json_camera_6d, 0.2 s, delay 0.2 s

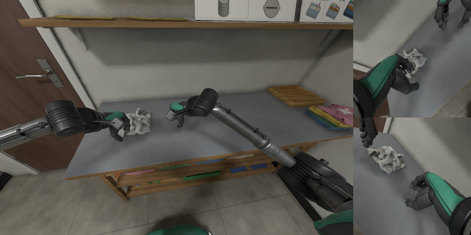R -3 21 526, -9 66 74, -50 -68 54, 35, tips 16 24 124, 21 72 125, 4 75 125, -13 75 122, -28 76 109. L -210 62 468, 2 69 72, -12 72 -68, 39, tips 15 -20 124, 21 -74 126, 4 -74 125, -12 -74 122, -28 -76 109. Base. Head -9 34. Camera 1282, 2 -74 -68
{"right": {"position": [-0.003, 0.021, 0.526], "rotation": [-0.860, 0.323, -0.396, -0.502, -0.677, 0.538], "gripper": 0.035, "thumb": [0.016, 0.024, 0.124], "index": [0.021, 0.072, 0.125], "middle": [0.004, 0.075, 0.125], "ring": [-0.013, 0.075, 0.122], "little": [-0.028, 0.076, 0.109]}, "left": {"position": [-0.210, 0.062, 0.468], "rotation": [0.993, 0.073, -0.095, -0.118, 0.721, -0.683], "gripper": 0.039, "thumb": [0.015, -0.020, 0.124], "index": [0.021, -0.074, 0.126], "middle": [0.004, -0.074, 0.125], "ring": [-0.012, -0.074, 0.122], "little": [-0.028, -0.076, 0.109]}, "base": [0.000, 0.000, 0.000], "head": [-0.151, 0.600]}

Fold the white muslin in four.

{"right": {"position": [-0.064, 0.030, 0.533], "rotation": [-0.869, 0.298, -0.395, -0.487, -0.655, 0.577], "gripper": 0.039, "thumb": [0.015, 0.020, 0.125], "index": [0.021, 0.074, 0.125], "middle": [0.004, 0.075, 0.125], "ring": [-0.013, 0.075, 0.122], "little": [-0.028, 0.076, 0.109]}, "left": {"position": [-0.254, 0.063, 0.491], "rotation": [0.991, 0.075, -0.114, -0.133, 0.709, -0.693], "gripper": 0.039, "thumb": [0.015, -0.020, 0.124], "index": [0.021, -0.074, 0.126], "middle": [0.004, -0.074, 0.125], "ring": [-0.012, -0.074, 0.121], "little": [-0.028, -0.076, 0.109]}, "base": [0.000, 0.000, 0.000], "head": [-0.154, 0.600]}
